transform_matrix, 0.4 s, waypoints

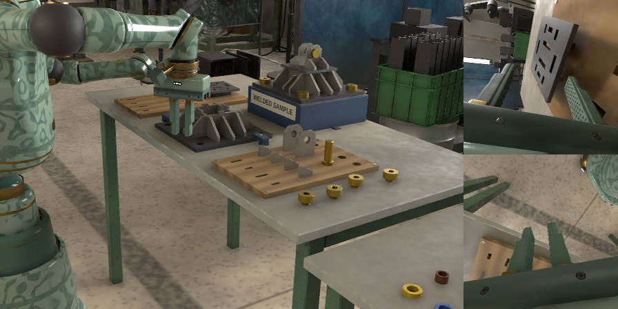R 452 -342 983, -1 0 -100, -87 50 1, 20. L 596 480 898, 92 26 -29, -28 -9 -96, 69. Base. Camera 299 -1536 1376, 20 91 -35, 98 -21 2
right matrix: -0.501 -0.865 -0.006 0.452 -0.865 0.501 0.005 -0.342 -0.001 0.007 -1.000 0.983; gripper: 0.020
left matrix: 0.272 -0.277 0.922 0.596 -0.962 -0.092 0.257 0.480 0.014 -0.957 -0.291 0.898; gripper: 0.069
base: 0.000 0.000 0.000

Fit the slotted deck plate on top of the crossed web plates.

right matrix: -0.501 -0.865 -0.006 0.452 -0.865 0.501 0.005 -0.342 -0.001 0.008 -1.000 0.982
left matrix: 0.274 -0.169 0.947 0.624 -0.962 -0.046 0.270 0.484 -0.003 -0.985 -0.175 0.885
